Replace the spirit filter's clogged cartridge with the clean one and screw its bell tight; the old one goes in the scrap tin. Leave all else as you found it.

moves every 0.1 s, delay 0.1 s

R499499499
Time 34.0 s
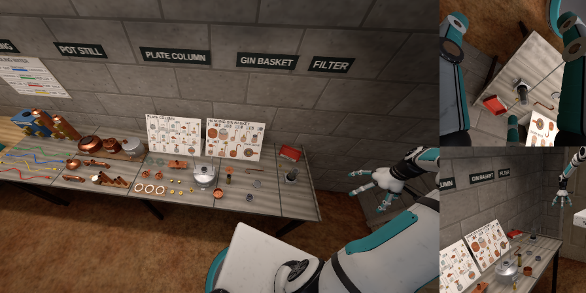C552 R670676325500600500409500541158t500410647i585472647m553573647r447573647l415472647e603555275

B503500501
B510501503
B520502505
B529503507
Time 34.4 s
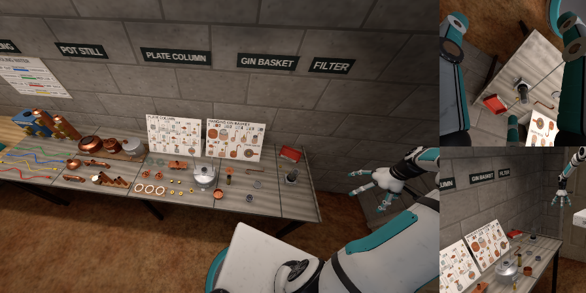C551 R671675327500600500409500542158t500410647i585472647m553573647r447573647l415472647e603554277

B537503509
B542504511
B545505512
B545505512
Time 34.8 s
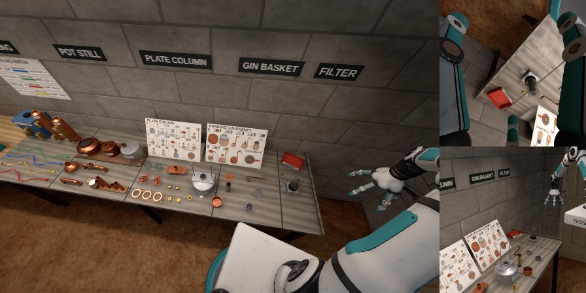C551 R670675326500600500409500542158t500410647i585472647m553573647r447573647l415472647e601554274

B543504512
B539504511
B533503509
B525502506
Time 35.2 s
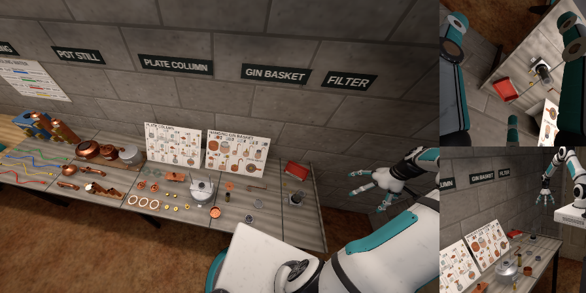C552 R670674328500600500409500541158t500410647i585472647m553573647r447573647l415472647e603553276

B516501504
hold
hold
R499499498500501500500 B500500500
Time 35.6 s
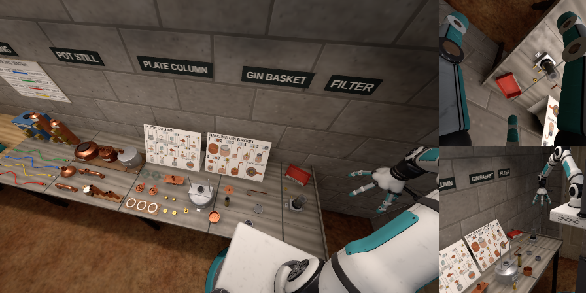C552 R668678320500600500409500541158t500410647i585472647m553573647r447573647l415472647e601557270

R498501500500508500500t500504500i496501500m498497500r502497500l504501500
R496504503500517500500t500507500i493502500m496494500r504494500l507502500
R493506502500531500500t500510500i491503500m494492500r506492500l509503500
R489507501500542499500t500510500i490503500m494492500r506492500l510503500
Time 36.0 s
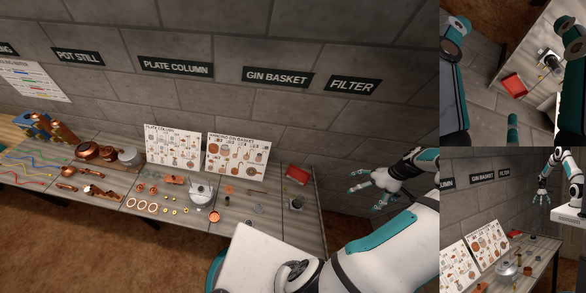C552 R668680322500600500418500557153t500416647i580474647m550568647r450568647l420474647e601557272

R485510501500547499500t500509500i490503500m494492500r506492500l510503500
R483512502501548500500t500506500i490504500m494491500r506491500l510504500
R481515502501548500500t500505500i490504500m494491500r506491500l510504500
R478517503500548500500t500505500i490504500m494491500r506491500l510504500
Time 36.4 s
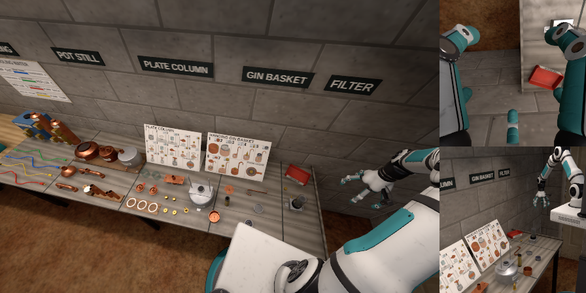C552 R662685323500600500474500597129t500426647i568478647m542558647r458558647l432478647e600557273

R476518503500548500500t500507500i490503500m493491500r507491500l510503500
R475519503500549500500t500507500i489503500m493491500r507491500l511503500
R474520503500549500500t500508500i489503500m493491500r507491500l511503500
R474520503500548500500t500508500i489503500m493491500r507491500l511503500
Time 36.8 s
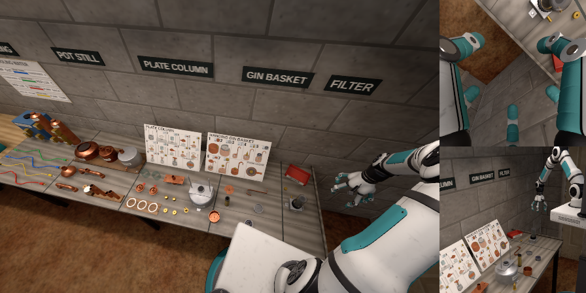C552 R653692324501600500537500593109t500433647i557481647m535549647r465549647l443481647e598558276

R475520504501548500500t500509500i496502500m497496500r503496500l504502500
R475520503501548500500t500509500i496502500m497496500r503496500l504502500
R475519503500549500500t500509500
R476518503500549500500t500505500
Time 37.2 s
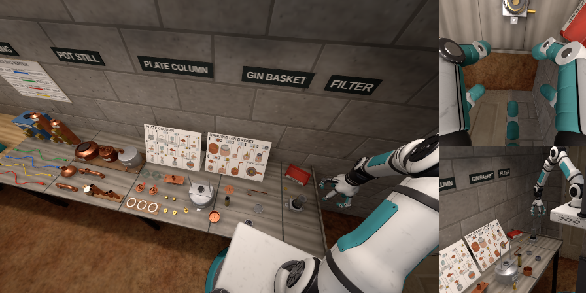C552 R642701326500600500589500545090t500444647i549484647m530541647r470541647l451484647e596559280

R476517503501548500500t500501500
R477516503501548500500t500502500r500500499
R479514502500549500500t500503500
R480512502500549500500
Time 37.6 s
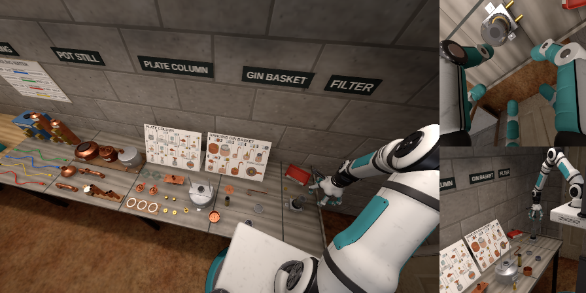C552 R630710328500600499594500466083t500449647i547485647m529540647r471540647l453485647e595562285

R482510502501548500500
R483509502501548500500
R486507502500549500500
R487506501500550500500
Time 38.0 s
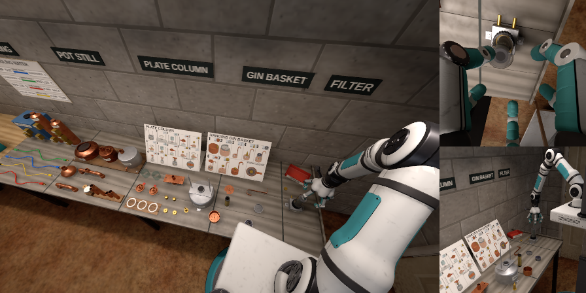C552 R624714329500600500555500417082t500451647i547485647m529540647r471540646l453485647e593563288

R489505501501549500500
R491504500501545500500
R493503500500536500500
R495501500500524500500
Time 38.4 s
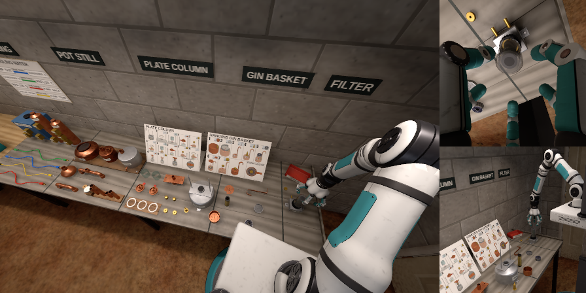C552 R618717330500600500480500402082t500451647i547485647m529540647r471540646l453485647e591564290

R497500500500513500500
R499500499500506500500
hold
hold
